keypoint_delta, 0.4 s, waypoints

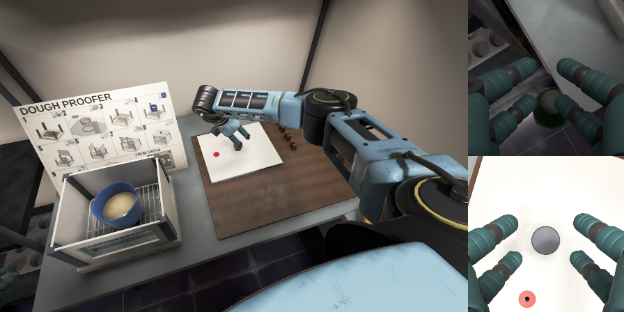R 15 562 535, 39 88 28, 59 0 -80, 44, tips 18 -30 131, 19 30 131, -19 30 131, -19 -30 131. L -522 568 82, 9 87 48, 97 3 -24, 16, tips 19 16 131, 19 -16 131, -19 -16 131, -19 16 131. Base. Head -32 52. Camera 658, 0 79 62, 100 0 0

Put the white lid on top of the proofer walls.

R500550501501499505504500496t500500500i500501500m500501500r500499500 L500500500504500498495500500t500500500i500499500m500500500r500501500 B500500500 E501500
